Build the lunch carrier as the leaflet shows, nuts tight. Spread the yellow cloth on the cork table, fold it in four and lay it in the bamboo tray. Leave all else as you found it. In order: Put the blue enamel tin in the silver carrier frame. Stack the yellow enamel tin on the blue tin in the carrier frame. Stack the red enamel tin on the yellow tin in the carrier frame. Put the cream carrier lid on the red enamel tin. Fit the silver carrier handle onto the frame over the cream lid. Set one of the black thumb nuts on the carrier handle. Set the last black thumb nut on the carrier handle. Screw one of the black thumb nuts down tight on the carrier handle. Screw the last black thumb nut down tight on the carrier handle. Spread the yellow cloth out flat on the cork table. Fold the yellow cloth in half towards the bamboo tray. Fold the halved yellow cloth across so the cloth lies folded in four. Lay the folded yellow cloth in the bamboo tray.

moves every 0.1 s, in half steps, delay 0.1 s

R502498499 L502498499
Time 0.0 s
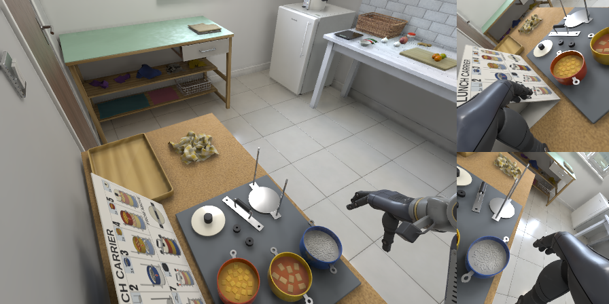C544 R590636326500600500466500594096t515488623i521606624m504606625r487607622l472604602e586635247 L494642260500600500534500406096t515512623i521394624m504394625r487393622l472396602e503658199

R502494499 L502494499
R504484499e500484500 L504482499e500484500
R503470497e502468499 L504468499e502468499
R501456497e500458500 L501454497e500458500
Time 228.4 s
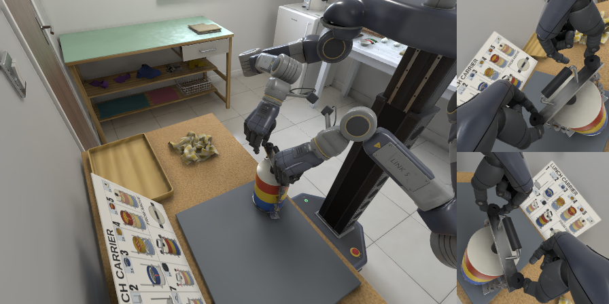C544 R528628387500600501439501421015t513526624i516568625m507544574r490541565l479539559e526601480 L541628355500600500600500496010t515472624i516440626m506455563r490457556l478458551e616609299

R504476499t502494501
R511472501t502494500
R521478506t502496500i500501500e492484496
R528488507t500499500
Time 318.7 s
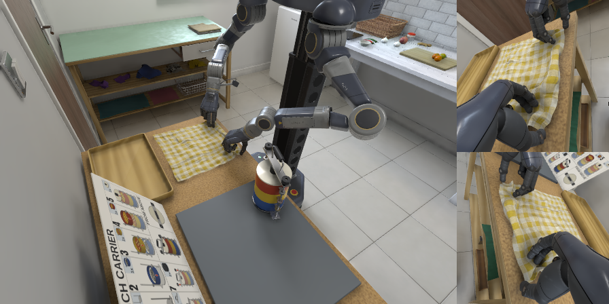C544 R485676484500600499480499402037t515521624i524574626m506571625r490540566l479540559e496623588 L510676434499600500593500463037t515479625i524425626m506430625r490460566l479461560e602605390

Rt500504500i500499499m500496500 Lt500494500m500505500
Rt500504500m500496500 Lm500505500
Rt500504500m500495500 L503506501500500500500t500493500i500501500m500505500
Rt500504500 L503506501t500493499m500505500
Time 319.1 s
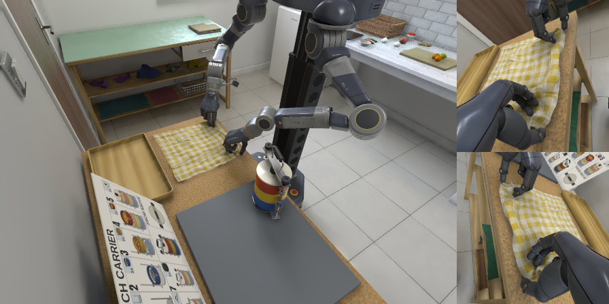C544 R485677484500600499480499402030t515525624i524573625m506567625r490540566l479540559e496623588 L511676433500600500593500463032t515478625i524424626m506436625r490460566l479461560e602605390

Rt500504500i500501500m500496500 Lt500492499m500505500
Rt500505500m500495500 Lt501491499m500505500
Lm500505500
R501506502t500506499m500495500 Lm500505500
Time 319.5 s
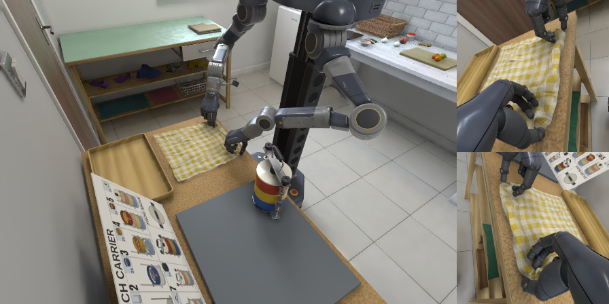C544 R485676484500600500480500402027t515526625i524574625m506563625r490540566l479540559e496623588 L511676433500600500593500463028t514477625i524425626m506442625r490460566l479461560e602605390

Rt500507499m500495500 Lt501491499m500505500
Ri500501500m500495500 Lt501490499m500505500
Rm499500500 Lm500505500
Rt500503500m500501500 Lt500489499m500505500
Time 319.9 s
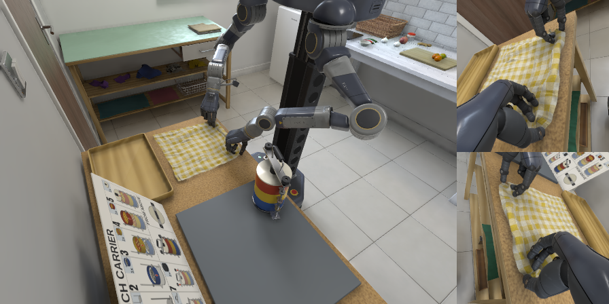C544 R485676484499600499480499402019t515532624i524574625m507559625r490540566l479540559e496623587 L511676433500600500593500463024t515476626i524425626m506448626r490460566l479461560e602605390

Lt500489499m500505500
Rt501503500i500501500 Lt500488499
Rt500503500 Lt501486498
Rt500503500 Lt501485498
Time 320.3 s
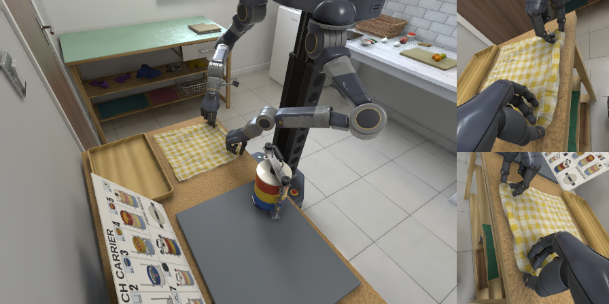C544 R485677484499600499480499402019t515534624i524575625m506561625r490540566l479540559e496623588 L511676433500600499593499463021t514475627i524426626m506452626r490460566l479461560e602605390

Rt500504500 Lt501484498
Rt500504500
Rt500505500 Lt501483498
Rt500506500 Lt501483496i500502499m500502498
Lt502475493i499507499m499506496r500499498l500500498
